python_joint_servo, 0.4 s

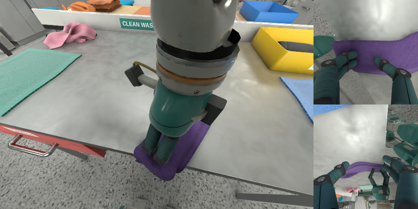R joints 106 95 -123 138 95 -32 -119, 301 -220 910, 9 45 -89, -98 17 -1, 79, tips 0 -48 145, 12 47 147, -12 47 147. L joints 95 29 -101 119 76 -65 -92, 271 4 820, -1 0 -100, 91 -43 -1, 40, tips 0 29 145, 12 -28 146, -12 -28 146. Torso joints 482. Base. Head 12 52. Camera 182 15 1030, 60 13 -79, 21 -98 0
right.servo_j([1.841, 1.651, -2.138, 2.407, 1.664, -0.557, -2.085])
right.gripper.move(0.079)
right.move_thumb(0.000, -0.048, 0.145)
right.move_index(0.012, 0.047, 0.147)
right.move_middle(-0.012, 0.047, 0.147)
left.servo_j([1.666, 0.499, -1.759, 2.083, 1.329, -1.140, -1.611])
left.gripper.move(0.040)
left.move_thumb(0.000, 0.029, 0.145)
left.move_index(0.012, -0.028, 0.146)
left.move_middle(-0.012, -0.028, 0.146)
torso.move(0.482)
base.move(0.000, 0.000, 0.000)
head.move(0.208, 0.906)

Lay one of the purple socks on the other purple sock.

right.move_index(0.012, 0.048, 0.147)
left.servo_j([1.663, 0.496, -1.761, 2.086, 1.323, -1.141, -1.596])
left.gripper.move(0.041)
left.move_thumb(0.000, 0.029, 0.146)
left.move_index(0.012, -0.029, 0.147)
left.move_middle(-0.012, -0.029, 0.146)
